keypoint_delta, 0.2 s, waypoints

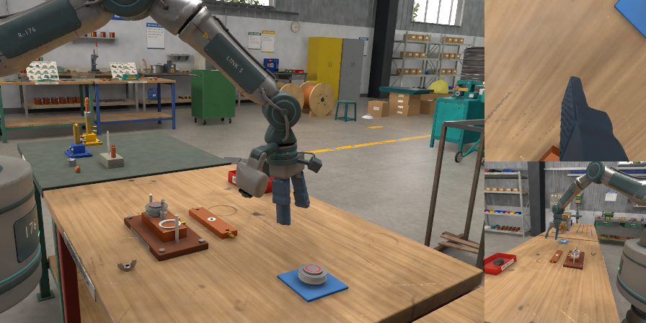R 106 356 875, 9 100 3, -60 7 -80, 72. Base. Camera 432, 1 25 97, 100 -2 0

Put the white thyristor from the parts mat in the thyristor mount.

R508503439500503488482498503 B500500500
